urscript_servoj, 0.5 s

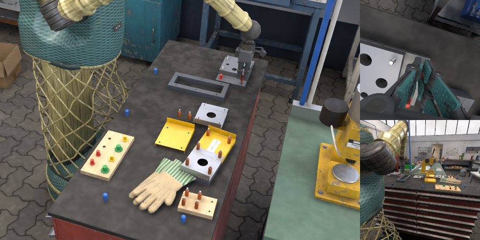R joints 126 -14 31 81 -24 -48 34, 770 187 62, 1 -1 -100, 21 -98 1, 5. Torso joints 713. Base. Camera 1363 -1544 1214, -36 69 -62, 86 50 7
servoj([2.1972, -0.2519, 0.5432, 1.4057, -0.4180, -0.8437, 0.5944])
rq_move(244)
set_torso([0.713])
set_base([0.000, 0.000, 0.0000])

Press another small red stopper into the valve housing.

servoj([2.1826, -0.2592, 0.5345, 1.4054, -0.4198, -0.8275, 0.5968])
rq_move(255)
set_base([0.000, 0.000, 0.0001])
